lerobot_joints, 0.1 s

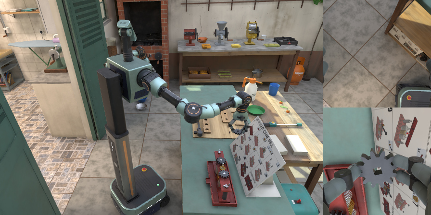R joints 17 68 72 63 -99 24, 437 -646 210, -1 -2 -100, 75 -66 0, 42, tips 0 -30 145, 12 27 146, -12 32 147. L joints 13 63 102 -119 83 -79, 549 495 246, 43 -1 -90, 0 -100 1, 126, tips 0 75 145, 12 -74 147, -12 -74 147. Torso joints 823. Base. Camera -592 -1260 1100, 49 69 -53, 80 -60 -4
{"right_j1.pos": 17.0, "right_j2.pos": 67.7, "right_j3.pos": 72.1, "right_j4.pos": 63.1, "right_j5.pos": -99.4, "right_j6.pos": 24.2, "right_grip.pos": 33, "right_thumb_x.pos": 0.0, "right_thumb_y.pos": -29.5, "right_thumb_z.pos": 145.1, "right_index_x.pos": 11.5, "right_index_y.pos": 27.5, "right_index_z.pos": 145.9, "right_middle_x.pos": -11.5, "right_middle_y.pos": 32.2, "right_middle_z.pos": 146.5, "left_j1.pos": 13.2, "left_j2.pos": 62.9, "left_j3.pos": 102.4, "left_j4.pos": -118.9, "left_j5.pos": 82.7, "left_j6.pos": -78.8, "left_grip.pos": 100, "left_thumb_x.pos": 0.0, "left_thumb_y.pos": 75.1, "left_thumb_z.pos": 145.5, "left_index_x.pos": 11.5, "left_index_y.pos": -74.1, "left_index_z.pos": 146.5, "left_middle_x.pos": -11.5, "left_middle_y.pos": -74.1, "left_middle_z.pos": 146.5, "t1.pos": 823.1, "forward.pos": 0.0, "left.pos": 0.0, "turn_left.pos": 0.0}

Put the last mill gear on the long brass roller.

{"right_j1.pos": 16.1, "right_j2.pos": 68.5, "right_j3.pos": 72.7, "right_j4.pos": 64.3, "right_j5.pos": -98.9, "right_j6.pos": 24.8, "right_grip.pos": 22, "right_thumb_x.pos": 0.0, "right_thumb_y.pos": -8.6, "right_thumb_z.pos": 138.8, "right_index_x.pos": 11.5, "right_index_y.pos": 19.4, "right_index_z.pos": 143.9, "right_middle_x.pos": -11.5, "right_middle_y.pos": 10.2, "right_middle_z.pos": 140.5, "left_j1.pos": 12.6, "left_j2.pos": 63.5, "left_j3.pos": 102.6, "left_j4.pos": -118.4, "left_j5.pos": 82.1, "left_j6.pos": -78.6, "left_grip.pos": 100, "left_thumb_x.pos": 0.0, "left_thumb_y.pos": 75.1, "left_thumb_z.pos": 145.4, "left_index_x.pos": 11.5, "left_index_y.pos": -74.1, "left_index_z.pos": 146.5, "left_middle_x.pos": -11.5, "left_middle_y.pos": -74.1, "left_middle_z.pos": 146.5, "t1.pos": 823.2, "forward.pos": -39.1, "left.pos": -26.1, "turn_left.pos": -5.3}
